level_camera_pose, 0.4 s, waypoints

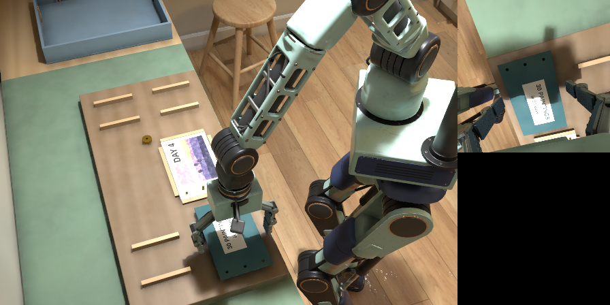R 12 1001 640, 1 100 0, -95 1 -32, 138. Camera 1052, 0 75 66, 100 0 0
R503750410501600500405501468138

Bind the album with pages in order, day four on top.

R503751410500600500405500468138
